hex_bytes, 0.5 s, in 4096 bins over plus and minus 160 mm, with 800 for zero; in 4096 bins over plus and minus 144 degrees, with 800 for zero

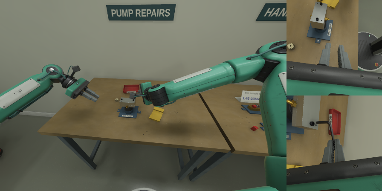R -15 342 469, -37 49 79, -21 -87 44, 4. L -261 336 404, 75 65 -6, -9 1 -100, 18. Camera 1322, 0 62 79, 100 0 0

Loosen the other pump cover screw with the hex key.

8087F07FD7FC7F97FFFEE7FE7FF800800800800D69
